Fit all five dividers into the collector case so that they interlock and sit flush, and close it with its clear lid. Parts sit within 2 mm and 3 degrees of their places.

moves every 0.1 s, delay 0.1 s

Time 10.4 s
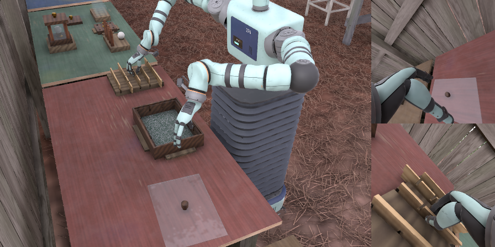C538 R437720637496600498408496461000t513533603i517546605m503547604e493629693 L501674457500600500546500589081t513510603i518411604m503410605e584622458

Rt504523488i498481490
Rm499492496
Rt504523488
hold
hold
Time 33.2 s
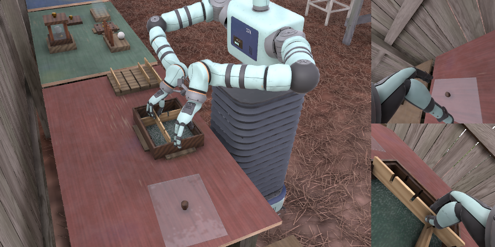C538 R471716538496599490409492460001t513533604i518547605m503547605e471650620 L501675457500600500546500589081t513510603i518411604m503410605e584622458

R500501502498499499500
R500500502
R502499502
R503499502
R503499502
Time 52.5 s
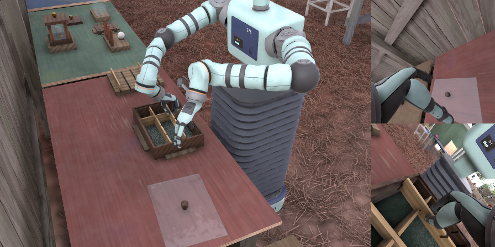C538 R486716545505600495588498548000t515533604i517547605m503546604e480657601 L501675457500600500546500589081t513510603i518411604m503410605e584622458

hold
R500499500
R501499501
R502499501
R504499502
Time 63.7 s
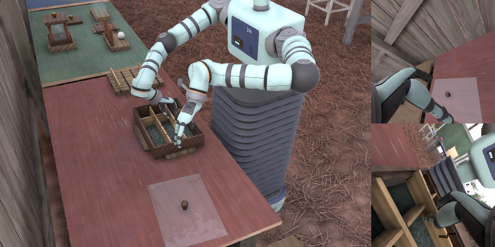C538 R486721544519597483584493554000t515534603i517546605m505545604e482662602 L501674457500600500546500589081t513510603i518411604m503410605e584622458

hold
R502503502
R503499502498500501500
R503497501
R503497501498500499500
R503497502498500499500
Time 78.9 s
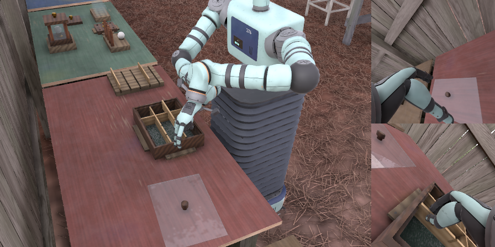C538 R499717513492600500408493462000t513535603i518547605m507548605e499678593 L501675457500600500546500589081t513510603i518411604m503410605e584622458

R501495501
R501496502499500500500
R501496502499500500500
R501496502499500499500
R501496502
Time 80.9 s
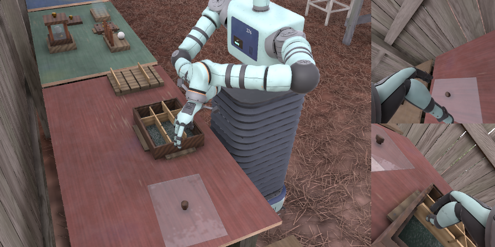C538 R499716513492600498408492462000t513536603i517547605m501548605e498678594 L501675457500600500546500589081t513510603i518411604m503410605e584622458

R501498502
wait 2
Rt503520491i499486494m503492496
Rt499500500i500499500m500499500
Rt500499500i501501500m499501500
Rt501499500i501501500m499501500
Rt501499499i500502499m500502499
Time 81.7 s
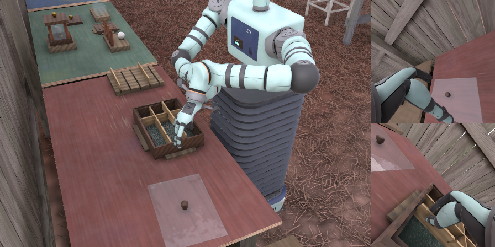C538 R500715513492600498408492462003t512533604i517549605m500549606e498678594 L501675457500600500546500589081t513510603i518411604m503410605e584622458

Rt501498499i500502499m500502499
Rt500490500i501509500m500508499
Rt500489501i501509501m501508500
Ri501506501m502506501
Ri500501500
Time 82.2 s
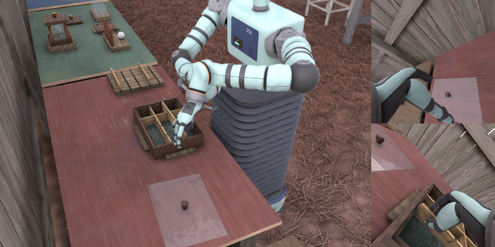C538 R500716513492600498408492462018t512526603i517557605m500556605e498678594 L501675457500600500546500589081t513510603i518411604m503410605e584622458

Rt500498501m502500500
hold
hold
R501484502m501500500e497494498
R499470505e494492499
R493471519500500499500e488500512
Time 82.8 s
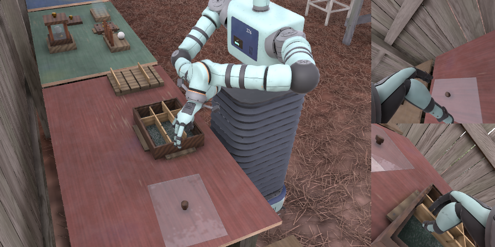C538 R500713513492600498408492462024t512521605i518558605m503558605e498677593 L501675457500600500546500589081t513510603i518411604m503410605e584622458

R485478536500500498500e483508529
R479489550500500497500e480512543
R477497556500500496500e479511551
R479503553e482508550
R482505544501500498500
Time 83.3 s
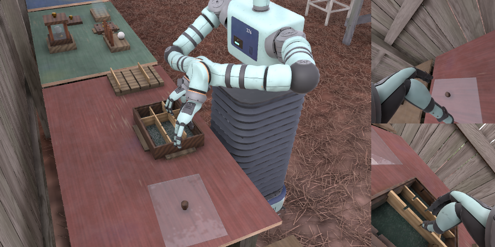C538 R491704533496600497408495461024t512521605i518558605m504558605e489681611 L501675457500600500546500589081t513510603i518411604m503410605e584622458

R490508526501500498500
R496512510
R500510502
R501505501
hold
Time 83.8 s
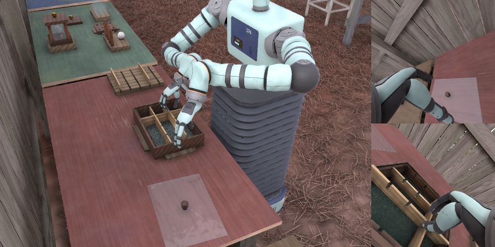C538 R486709545499600497408498461024t512521605i518558605m504558605e486683625 L501675457500600500546500589081t513510603i518411604m503410605e584622458

hold
hold
R500504502499500501500t500506500i500496500m500495500
R500510502498500502500
R500513502498500502500t500506500i500496500m500495500
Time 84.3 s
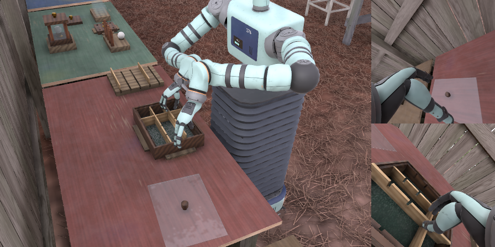C538 R486711545498600497408497461023t512522605i517557605m504557605e486683625 L501675457500600500546500589081t513510603i518411604m503410605e584622458

R499513501t500505500i500496500m500495500
R500509501t500505500i500496500m500495500
R500505501t500504500i500496500m500495500
Rt500503500i500495500m500496500
Rt501504498i500498499m500499499
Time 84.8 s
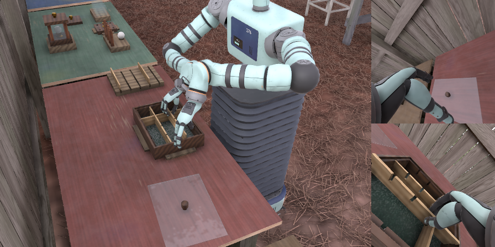C538 R486717545496600495408495461007t512530605i517550605m504549606e487685627 L501675457500600500546500589081t513510603i518411604m503410605e584622458

Rt502514495i500493497m500496498
Rt500501500i500497500m500498499
Rt500505498i500496499m500497499
Rt502517493i499488496m500493497
R501499501t503526487i499483492m500490495
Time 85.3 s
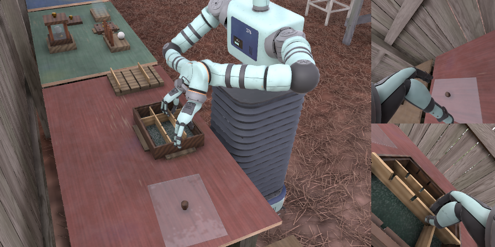C538 R486717545496600495408495461002t513534604i518548605m503548605e487685627 L501675457500600500546500589081t513510603i518411604m503410605e584622458

Rt503522489i499485493
Rt504521490m501491496
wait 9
R500498502501500499500t501513495i499492497m500495498
Rt503527486i498482491m500490495
R500498502501501499500t506537475i498474485m501485492
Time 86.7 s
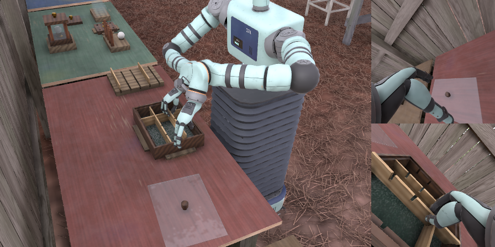C538 R486717545497600496408496461001t513534604i518547605m503548605e487685627 L501675457500600500546500589081t513510603i518411604m503410605e584622458

R499498502501501500500
hold
hold
hold
R500498503500500500500
R501499503501499500500
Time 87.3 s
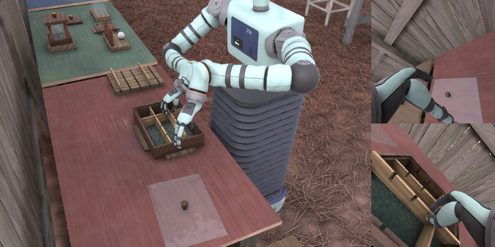C538 R486717545497600497408496462000t513535604i517547605m500547605e487685627 L501675457500600500546500589081t513510603i518411604m503410605e584622458

R501499502
hold
R501499501499501500500
hold
R501499500
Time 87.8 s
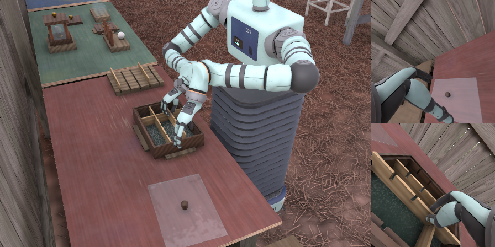C538 R486717545497600497408496461000t513535604i517547605m500547605e487685627 L501675457500600500546500589081t513510603i518411604m503410605e584622458

Rt506536475m504485491
hold
hold
R500498502501500500500
R500499502
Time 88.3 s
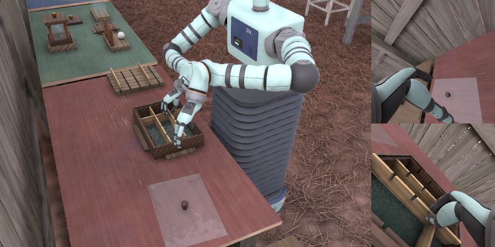C538 R486717545497600498408497461000t513535603i518547605m504547605e487685626 L501675457500600500546500589081t513510603i518411604m503410605e584622458

R500499501501500500500
R501499501501500501500
R501499501501500501500
hold
hold
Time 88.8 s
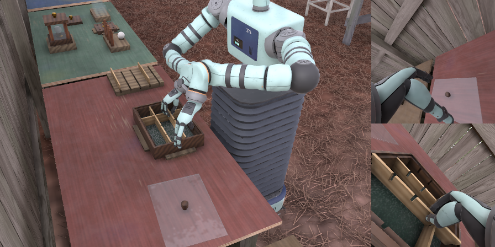C538 R486718545497600500408497461000t513535603i518547605m504547605e487685626 L501675457500600500546500589081t513510603i518411604m503410605e584622458

R501500502499500500500
R501501503497499501500
R501502503496499501500
R500504503496500500500
R500505503
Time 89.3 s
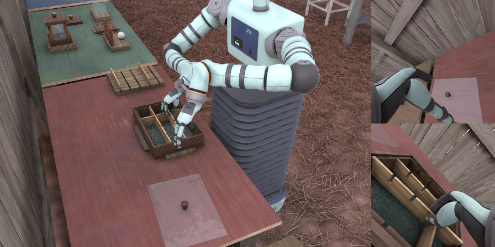C538 R486719545496600496408494460000t513535603i518547605m504547605e487685627 L501675457500600500546500589081t513510603i518411604m503410605e584622458

R500505502499500499500
R500506502e498498501
R500505502e499498500
R501505502
R501502501501500500500
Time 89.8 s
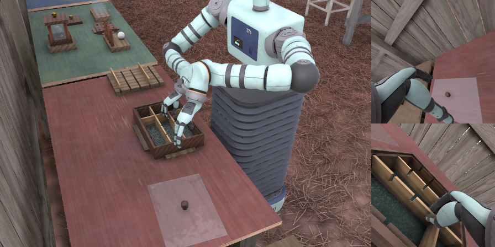C538 R486721545496600494408494460000t513535603i518547605m504547605e486685629 L501674457500600500546500589081t513510603i518411604m503410605e584622458

R501502501
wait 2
Rt501520491i499486494m500492497
R501501501t499500500i500499500m500499500
R501500501t500499500i500501500m500501500
Rt501499500i500501500m500501500
R500499502t501499499i500502499m500502499
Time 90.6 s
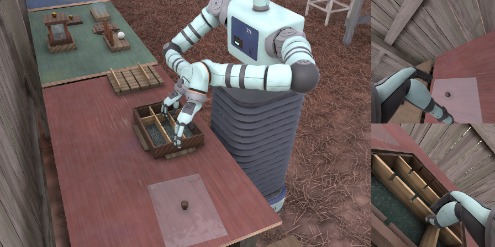C538 R486721545496600495408495460003t513533604i517549606m504549606e487685628 L501675457500600500546500589081t513510603i518411604m503410605e584622458

R500495502t500498499i500502499m500502499
R501484501t500490500i500508500m500508500
R500473504t500490500m500506500
R494467517t500492501i500504500e491491510
R488467532e488488525
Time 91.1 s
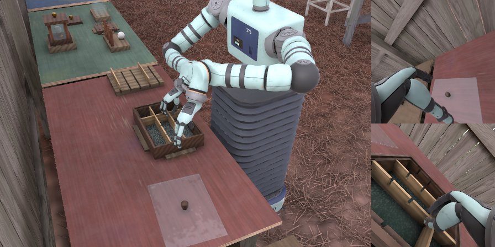C538 R486716546496600495408495460017t513526604i517556605m504555605e486685628 L501675457500600500546500589081t513510603i518411604m503410605e584622458

R482478546i500499500e489487543
R478492556501501500500e493485558
R478499560e498482564
R478499559
R478499559501500500500
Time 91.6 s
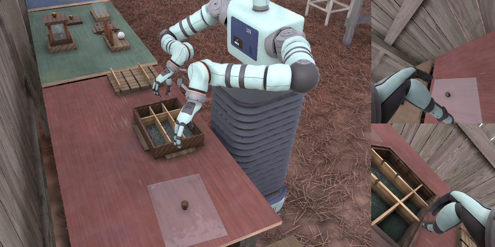C538 R476707570496600495408495461022t513522604i517556605m504556605e482677654 L501674457500600500546500589081t513510603i518411604m503410605e584622458

R478499559
R478500558
R477499558501501500500
R478499558
R478499557501500500500
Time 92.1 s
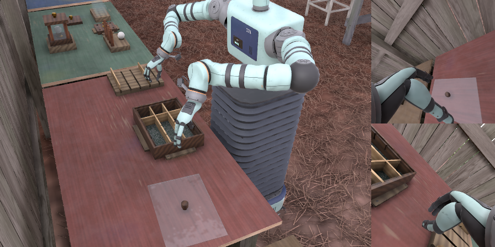C538 R463707603497600496408495461022t513522604i517556605m504556605e492657688 L501674457500600500546500589081t513510603i518411604m503410605e584622458

R478499557
R479499556501501499500
R481501551
R483503544501500500500
R489506529
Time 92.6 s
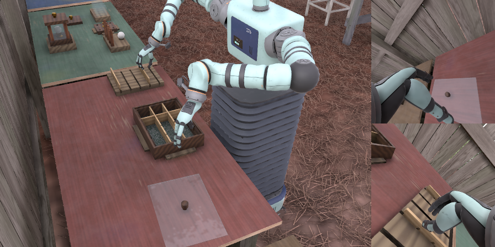C538 R452707633497600498408497461022t513522604i517556605m504556605e504628701 L501674457500600500546500589081t513510603i518411604m503410605e584622458

R496508515
R499507506
R501504501
R501502499
R502502499
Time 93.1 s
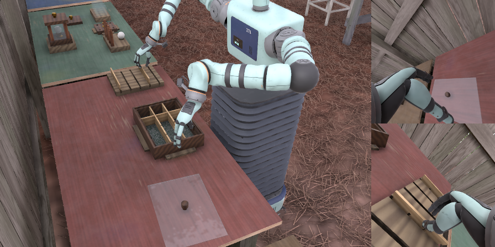C538 R448711642497600499408497461022t513522604i517556605m504556605e506625702 L501674457500600500546500589081t513510603i518411604m503410605e584622458

R502502500
hold
R501499500
hold
hold
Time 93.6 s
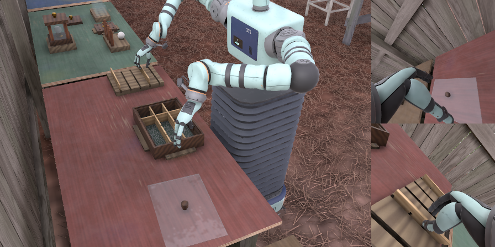C538 R448713642497600499408497461022t513522604i517556605m504556605e506627702 L501674457500600500546500589081t513510603i518411604m503410605e584622458

hold
hold
hold
R502498499
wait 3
R501504500t500505500i500496500m500496500
R501510500
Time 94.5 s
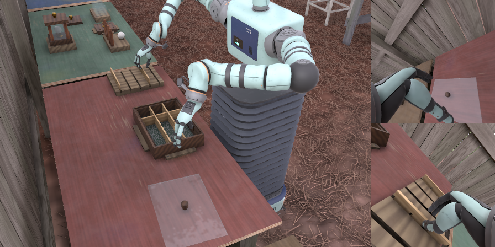C538 R448713642497600499408497461021t513522604i517556605m504556605e506627702 L501674457500600500546500589081t513510603i518411604m503410605e584622458

R501513500i500495500m500496500e497514500
R501513501t499504500i500495500m500496500
R501509500t499504500i500495500m500496500
R501505500m500496500
Rt500501500i500499500m499500500
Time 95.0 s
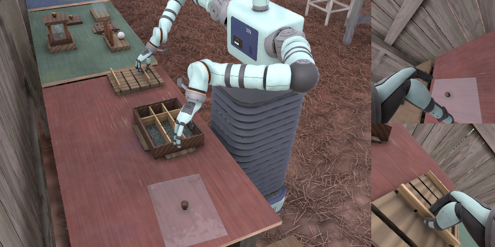C538 R448720641497600499408497461008t512529604i517548605m504550605e505634702 L501674457500600500546500589081t513510603i518411604m503410605e584622458

Rt501511497i500493498m500497499
Rt503525488i499483492m500492496
Rt506535478i498475485m501487493
Rt505532480i498476486m501489494
Rt504529483i497477487m501490495
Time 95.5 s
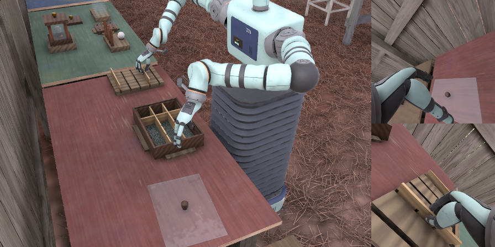C538 R448720642497600499408497461000t513534603i519546605m503547604e505634702 L501674457500600500546500589081t513510603i518411604m503410605e584622458

Rt504527485i498478489
Rt503524487i499481490m500491496
Rt504523488i499482491m500492496
hold
Rt505523488
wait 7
R501484500
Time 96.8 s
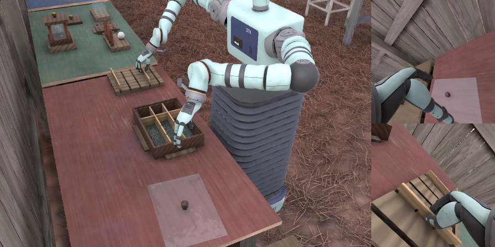C538 R448720642497600499408497461000t513534603i517546605m504547604e505634702 L501674457500600500546500589081t513510603i518411604m503410605e584622458

R502468498
R507458487500495500500
R511457473500490500500
R516472457500485500500
R519490445499480501500
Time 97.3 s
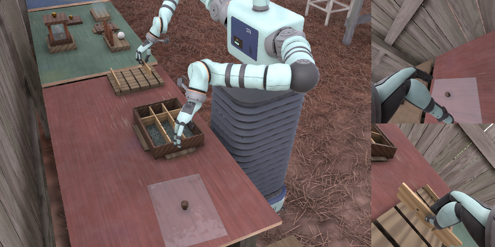C538 R451703633497600499412497452000t513534603i517546605m504547604e505621700 L501674457500600500546500589081t513510603i518411604m503410605e584622458

R520498441499478500500
R521498441499478500500
R521498440499478500500
R522498440499478501500
R522498440499478501500
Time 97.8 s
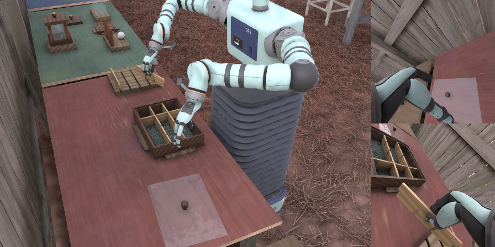C538 R462702600498600497439496421000t513534603i517546605m504547604e494644693 L501674457500600500546500589081t513510603i518411604m503410605e584622458

R522498440499479500500
R521498440499479500500
R521498441499478500500
R521498441499479500500
R521498441498479500500
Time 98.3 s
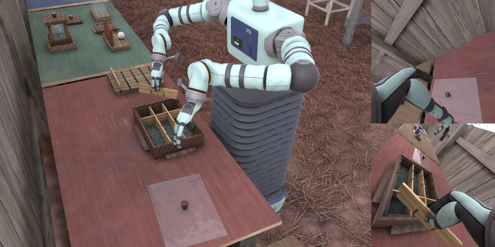C538 R473702567499600496476495403000t513534603i517546605m504547604e479660668 L501675457500600500546500589081t513510603i518411604m503410605e584622458

R520499441498479500500
R520499442499479500500
R520498442499479500500
R520498442499479499500
R518501446499481499500
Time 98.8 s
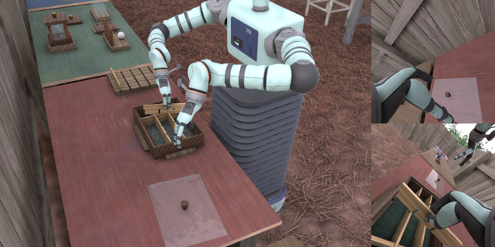C538 R484702534501600495517495402000t513534603i517546605m504547604e473664635 L501675457500600500546500589081t513510603i518411604m503410605e584622458

R515503454498484500500
R510506470498490500500
R505508486499495500500
R501507496
R499504501499500500500
